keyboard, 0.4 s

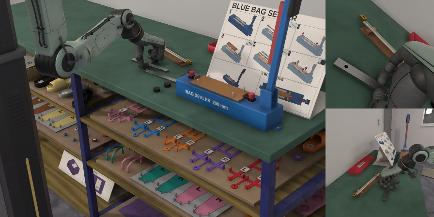R -85 797 1886, 3 100 4, 73 -5 68, 3, tips 22 40 128, 25 69 131, 8 54 76, -14 52 67. Base. Camera 795, -2 46 89, 100 5 0

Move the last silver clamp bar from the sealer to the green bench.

> f2 z2 thumb -1 -10 3 index -1 9 5
